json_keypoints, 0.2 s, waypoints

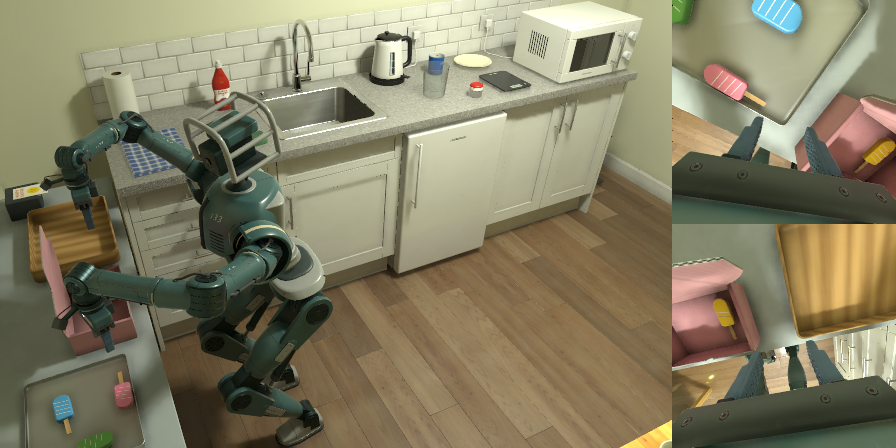R 452 -159 1026, 0 0 -100, -2 -100 0, 59. L 490 255 929, 0 -2 -100, 31 -95 2, 56. Base. Camera 390 1397 2000, -35 -73 -59, -90 44 0
{"right": {"points": [451.6, -158.5, 1145.9, 452.2, -118.9, 1025.8, 451.0, -198.4, 1025.9]}, "left": {"points": [489.9, 257.9, 1048.6, 502.0, 218.8, 929.6, 478.2, 291.2, 927.8]}, "base": [0.0, 0.0, 0.000]}

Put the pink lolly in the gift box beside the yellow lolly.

{"right": {"points": [451.6, -158.4, 1145.9, 452.2, -118.8, 1025.9, 450.9, -198.3, 1026.0]}, "left": {"points": [489.8, 276.6, 1044.6, 508.2, 240.9, 925.3, 470.9, 307.5, 924.0]}}
